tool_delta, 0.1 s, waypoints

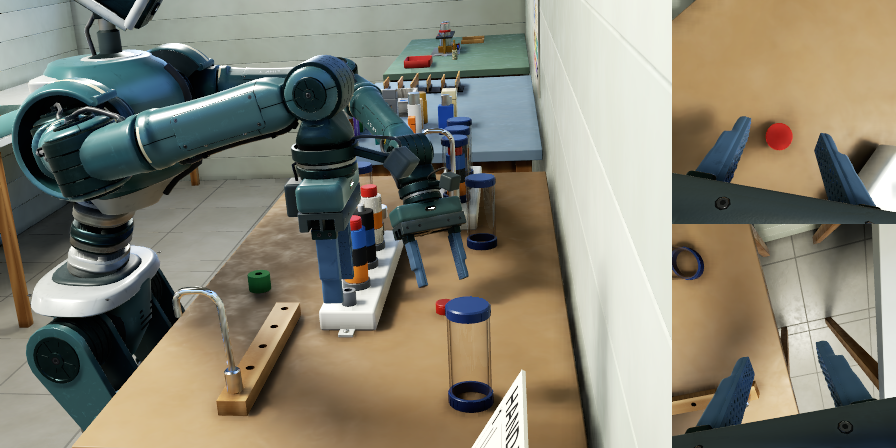R -24 351 911, 2 100 0, -18 0 -98, 58. L 130 526 1350, 16 87 -47, -95 1 -32, 60. Base. Camera 588, -2 30 95, 100 8 0

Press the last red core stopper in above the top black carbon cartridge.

R500500500501500501500 L498500504500500500500 B500500500
